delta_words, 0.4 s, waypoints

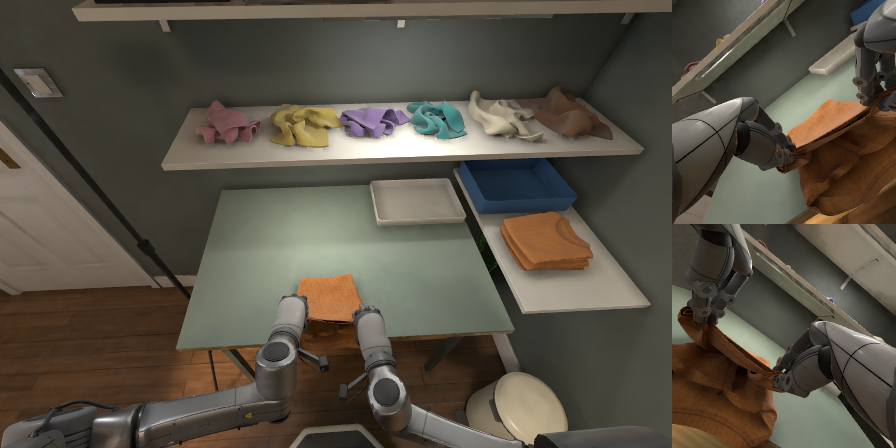R 61 744 305, -7 81 58, -10 -59 80, 0, tips 17 39 135, 25 56 136, 6 55 137, -11 52 132. L -89 738 311, 1 95 32, -2 32 -95, 0, tips 17 -40 136, 25 -53 135, 7 -55 137, -12 -51 131. Base. Camera 1632, 0 76 65, 100 0 0

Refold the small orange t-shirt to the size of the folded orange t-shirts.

R up 4 away 1 tipaway 0t502516495i498493497m500492496r500500500 L left 1 up 4 away 1 tipnear 1t502481494i498508497m499507496r500500500 B500500500
